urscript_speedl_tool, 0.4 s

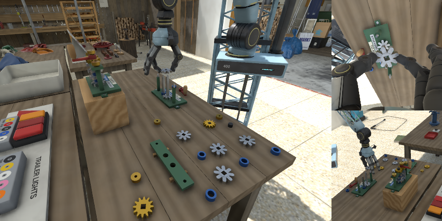R -4 246 799, 0 100 -1, -98 0 -19, 43, tips 0 -34 175, 30 96 176, 0 32 178, -30 96 176. Base. Camera 436, -1 52 85, 100 2 0

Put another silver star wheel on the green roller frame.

speedl(in_tool([-0.155, 0.004, 0.045, 0.01, -0.01, -0.36]), a=5)
rq_move(209)
set_thumb([0.000, 0.000, 0.000])
set_index([0.000, 0.000, 0.000])
set_middle([0.000, 0.000, 0.000])
set_ring([0.000, 0.000, 0.000])
set_base([0.000, 0.000, 0.000])
